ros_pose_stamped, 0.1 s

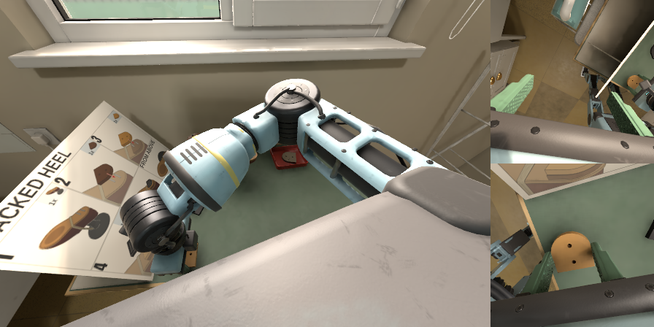R 277 72 953, 0 0 -100, 96 -29 0, 55. L 334 370 1243, 0 0 -100, 0 -100 0, 110. Base. Head -21 48. Camera 123 -28 1412, 63 -24 -74, -36 -93 0
right_pose: {position: {x: 0.2768, y: 0.0724, z: 0.9525}, orientation: {x: -0.804, y: -0.595, z: 0.000, w: 0.002}}
right_gripper: {position: 0.0547}
left_pose: {position: {x: 0.3342, y: 0.3698, z: 1.2431}, orientation: {x: 1.000, y: 0.000, z: -0.001, w: 0.001}}
left_gripper: {position: 0.1100}
base: {forward: 0.0000, left: 0.0000, turn_left: 0.000}
head: {pan: -0.367, tilt: 0.836}

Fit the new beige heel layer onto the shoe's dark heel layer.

right_pose: {position: {x: 0.3041, y: 0.0736, z: 0.9795}, orientation: {x: -0.814, y: -0.581, z: 0.000, w: 0.002}}
right_gripper: {position: 0.0427}
left_pose: {position: {x: 0.3343, y: 0.3698, z: 1.2429}, orientation: {x: 1.000, y: 0.000, z: -0.001, w: 0.001}}
base: {forward: -0.0001, left: 0.0000, turn_left: 0.000}
head: {pan: -0.365, tilt: 0.836}
